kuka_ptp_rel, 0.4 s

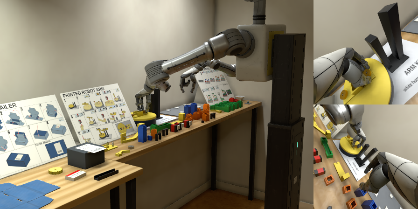R joints 38 42 -54 133 28 -85 53, 529 -86 192, 0 0 -100, 89 45 0, 20, tips 14 25 134, 17 76 135, 7 47 80, -11 43 71. L joints 56 43 -78 96 30 -56 71, 700 129 88, 0 0 -100, -98 19 0, 24, tips 15 -30 134, 25 -69 136, 7 -72 135, -11 -44 63. Torso joints 812. Base. Camera -759 2057 604, 57 -80 -20, -82 -58 0

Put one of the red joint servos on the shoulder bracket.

R: PTP_REL {A1 0.17, A2 -0.04, A3 0.04, A4 0.11, A5 0.13, A6 -0.23, A7 0.08}
L: PTP_REL {A1 -1.05, A2 -9.49, A3 4.75, A4 -4.55, A5 -2.92, A6 -26.61, A7 26.36}
L: GRIP(5.9)
L: SET_thumb({thumb_x -0.1, thumb_y -4.8, thumb_z -1.4})
L: SET_index({index_x 0.5, index_y 2.6, index_z -0.8})
L: SET_middle({middle_x 0.0, middle_y 2.9, middle_z -1.0})
L: SET_ring({ring_x 0.1, ring_y 0.7, ring_z 7.4})
SET_torso({t1 -1.3})
